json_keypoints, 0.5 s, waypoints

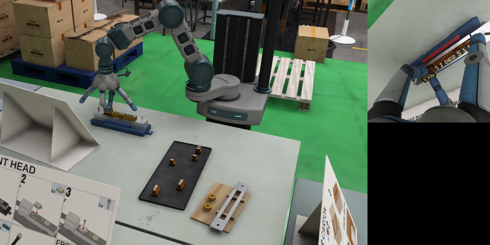R 383 -429 935, 0 -1 -100, 99 11 0, 10, tips 0 -15 157, 118 0 143, 0 14 157, -118 0 142. Base. Camera 1657 306 1703, -83 -26 -50, -32 95 4
{"arm": {"points": [383.0, -428.1, 1055.0, 368.5, -430.3, 934.9, 398.1, -427.1, 935.0], "thumb": [0.0, -14.7, 157.1], "index": [118.1, 0.0, 143.4], "middle": [0.0, 14.1, 156.9], "ring": [-118.1, 0.0, 142.2]}, "base": [0.0, 0.0, 0.000]}

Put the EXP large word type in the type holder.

{"arm": {"points": [383.5, -427.6, 1038.6, 373.9, -429.3, 918.6, 393.8, -427.1, 918.6], "thumb": [0.0, -3.4, 151.1], "index": [118.9, 0.0, 142.7], "middle": [0.0, -4.0, 146.8], "ring": [-118.2, 0.0, 142.1]}}
